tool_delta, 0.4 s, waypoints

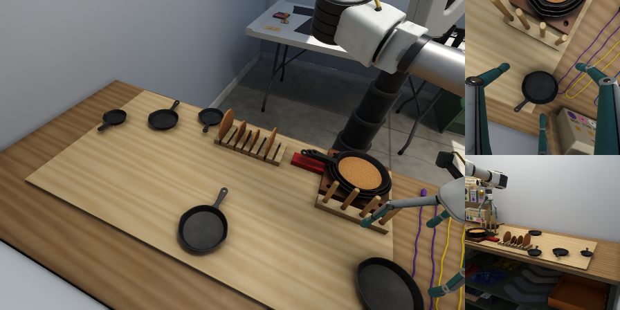R 387 456 195, 0 100 1, 88 1 -48, 159, tips 0 -86 200, 75 43 200, -75 43 199. Base. Camera 596, 4 73 68, 100 -6 0

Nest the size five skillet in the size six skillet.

R444522554500499475499t500500500i501500501m500500500 B500500500
